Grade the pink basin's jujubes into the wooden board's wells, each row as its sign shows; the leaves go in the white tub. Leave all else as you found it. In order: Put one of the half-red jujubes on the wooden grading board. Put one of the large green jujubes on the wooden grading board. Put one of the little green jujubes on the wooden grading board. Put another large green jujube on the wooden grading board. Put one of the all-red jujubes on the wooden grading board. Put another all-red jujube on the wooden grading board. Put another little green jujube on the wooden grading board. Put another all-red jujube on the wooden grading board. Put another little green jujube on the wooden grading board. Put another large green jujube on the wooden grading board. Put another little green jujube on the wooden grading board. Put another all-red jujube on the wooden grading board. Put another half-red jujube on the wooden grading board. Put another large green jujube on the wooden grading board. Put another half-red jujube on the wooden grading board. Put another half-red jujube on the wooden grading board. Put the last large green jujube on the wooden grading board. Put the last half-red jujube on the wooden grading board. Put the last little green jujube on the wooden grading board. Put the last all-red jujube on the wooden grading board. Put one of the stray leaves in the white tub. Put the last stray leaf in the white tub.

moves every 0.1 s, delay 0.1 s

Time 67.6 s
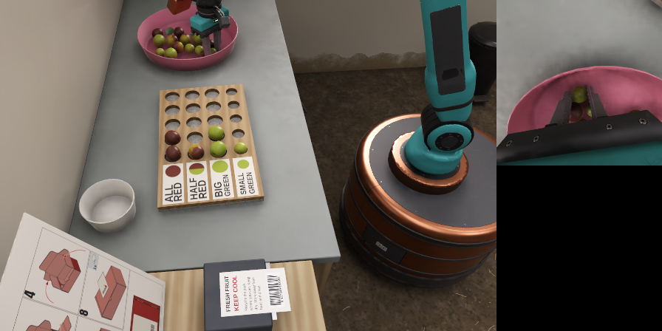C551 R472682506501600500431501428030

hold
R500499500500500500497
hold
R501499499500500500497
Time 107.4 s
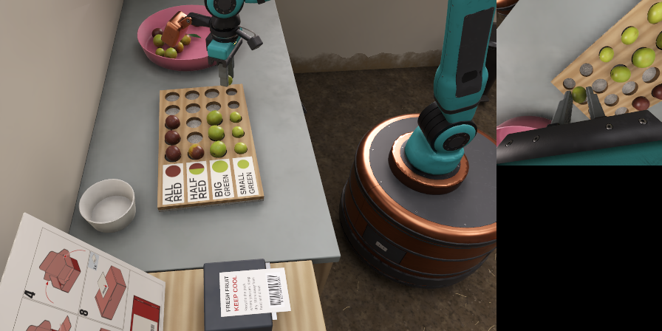C551 R487669448500600501466500406026

R505531493
R502523498500500500500
R502512500
hold
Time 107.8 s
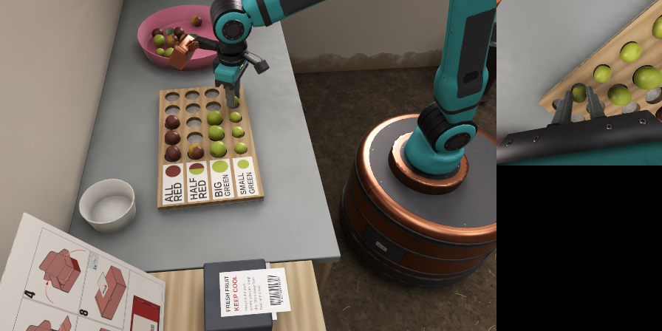C551 R489680445500600501466500406026

hold
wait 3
R500498501
R500499502
hold
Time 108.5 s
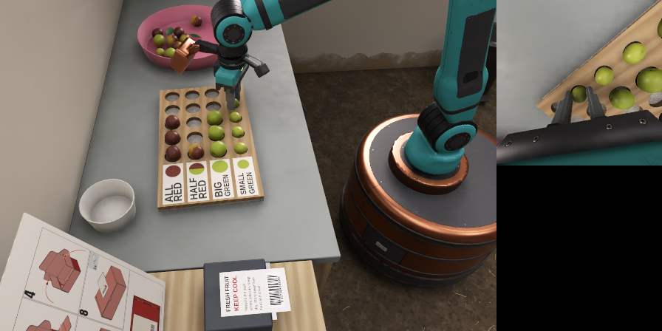C551 R489680445500600501466500406026

hold
hold
R501497500500500500516
R501495500
R501485500
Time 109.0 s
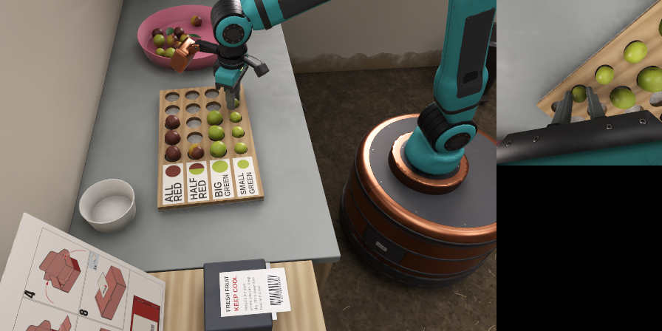C551 R488680445500600501466501406041

R499475503
R492468517500501500500
R484468534500502500500
R475477551500505500500
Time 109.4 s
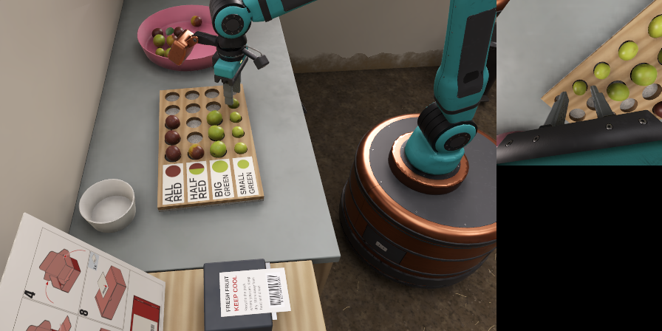C551 R487672448500600501465501406042

R471486560499508500500
R469494564500511500500
R468498565500513500500
R467499565500515500500
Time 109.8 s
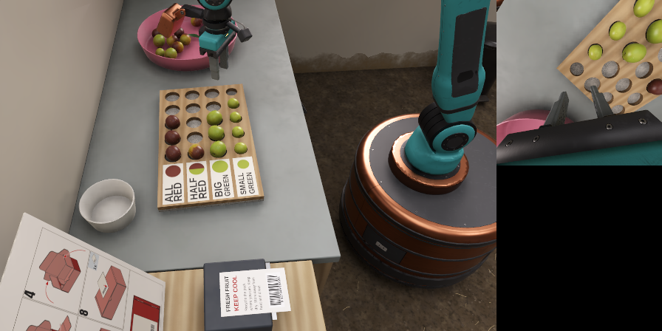C551 R477668468500600500456500410042

R468499565500516500500
R468499565501518500500
R468499564501518501500
R468499564501518501500
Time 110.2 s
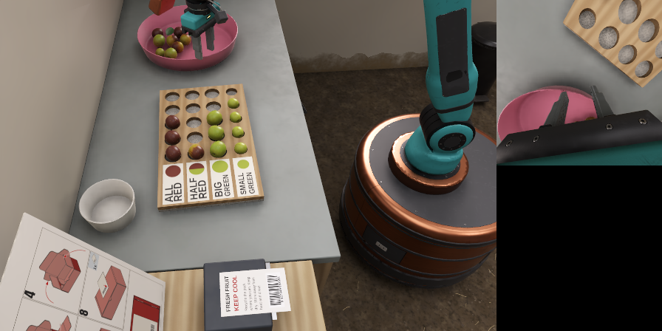C551 R465668490500600500440500420042

R468499564500517500500
R468499564500515500500
R468500564501513500500
R469501561501511500500
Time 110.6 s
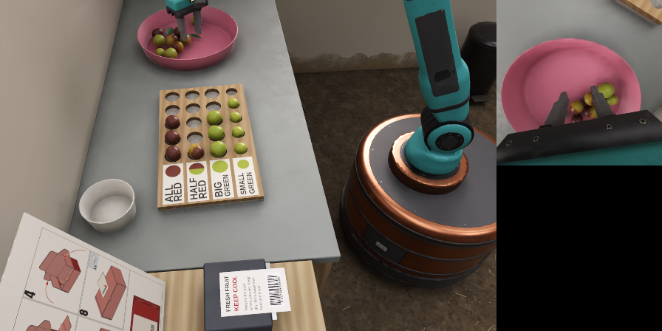C551 R453668512500600499425500434042

R472503557501508500500
R478506543500505500500
R486507530
R493505514
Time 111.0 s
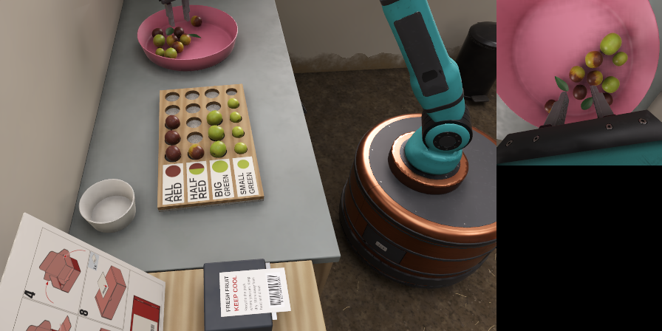C551 R444670530500600499419500441042

hold
hold
hold
hold
R501498499
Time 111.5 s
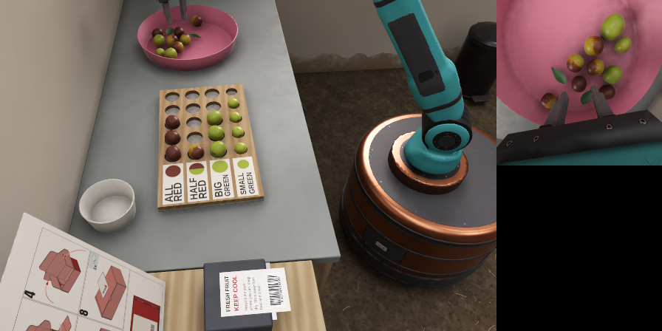C551 R442671533500600499419500441042

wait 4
R501498498
R501498497
hold
hold
hold
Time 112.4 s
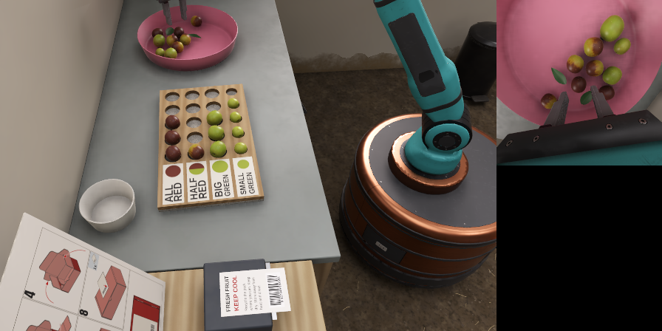C551 R442671532500600499419500441042

R502507498
R503515498
R503523498
R502524498
R501521499
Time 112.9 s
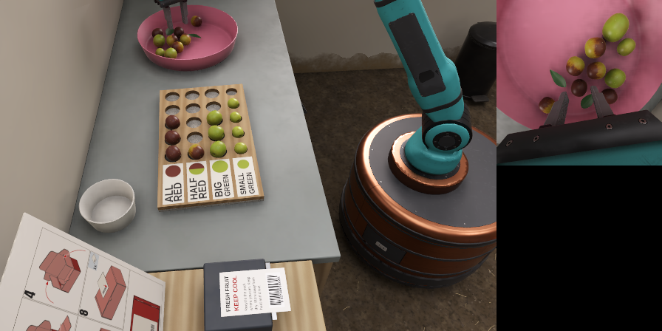C551 R443676532500600499419500441042

R500515499
hold
R501502499
hold
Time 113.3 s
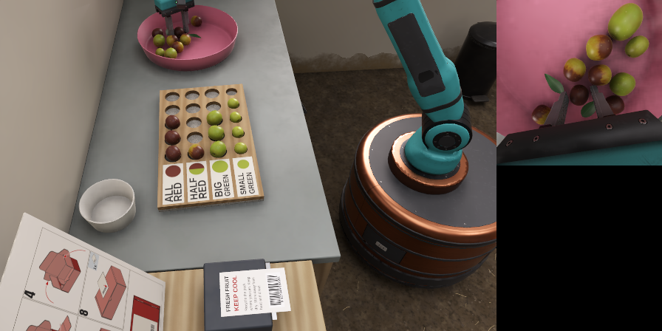C551 R443682532500600499419500441042

hold
R501498499500500500497
hold
R501498499500500500497
R501498500501500501497
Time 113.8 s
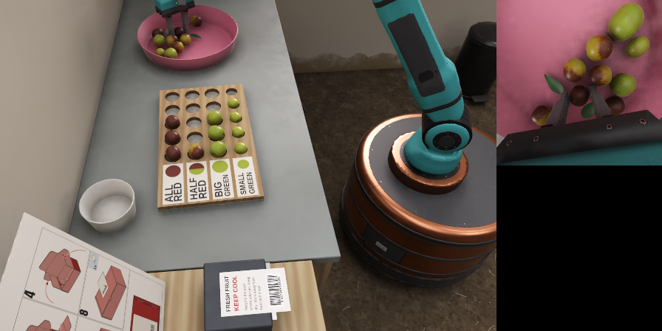C551 R443682532500600499419500441038

hold
R501498499500500500497
hold
R500499499500500500497
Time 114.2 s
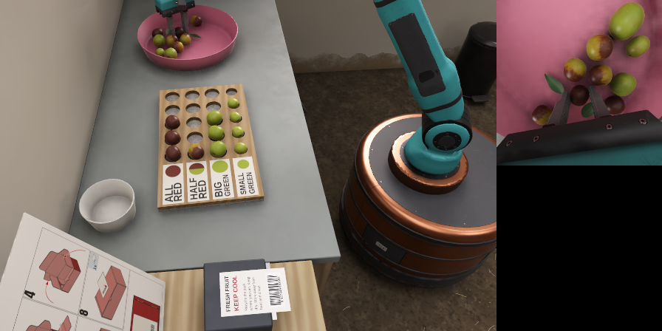C551 R443682532500600500419500441035

hold
R501498499500500500497
R501498499500500500500
hold
hold
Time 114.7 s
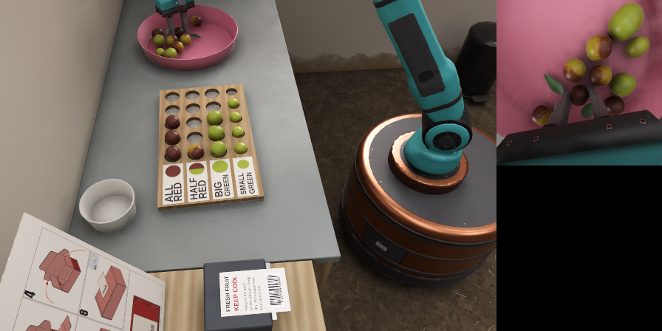C551 R443682532500600500419500441034

R501487499
R501475497
R502460487
R503454473
R503461455
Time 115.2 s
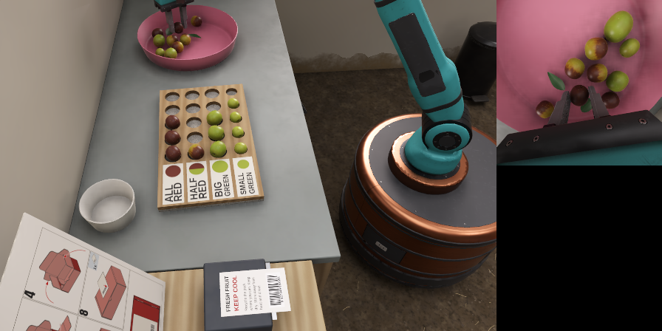C551 R443673530500600500419500441034

R504474441
R504488432
R504494429
R504497428
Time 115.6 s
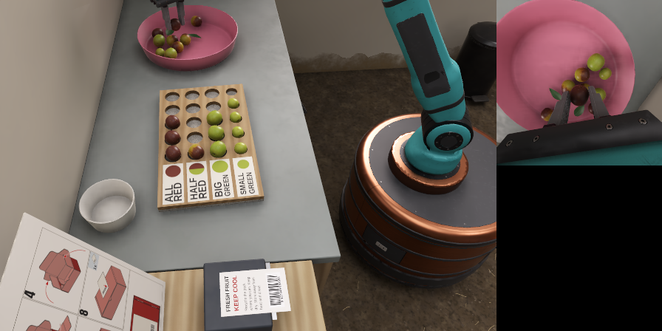C551 R444665510500600500419500441034

R505498428
R505498427
R505499428
R504499428
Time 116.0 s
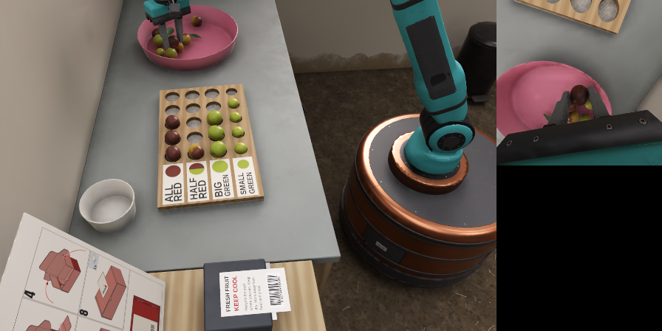C551 R446665486500600500419500441034

R504498428
R504499428
R505501429
R505509432
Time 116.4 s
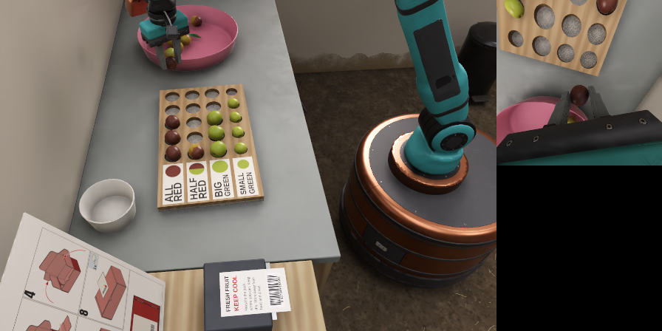C551 R447665461500600500419500441034

R504518438
R503529455
R502535474
R502531490
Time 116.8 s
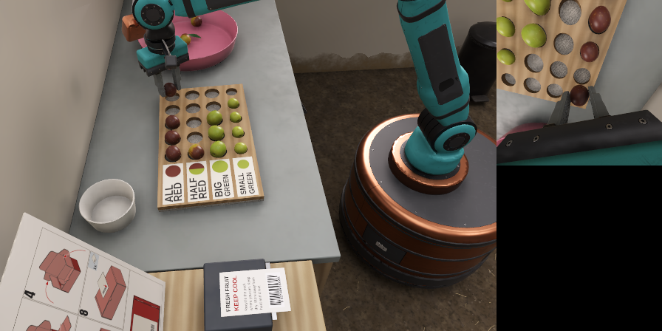C551 R448672441500600500419500441034

R502523497
R501512500
hold
hold
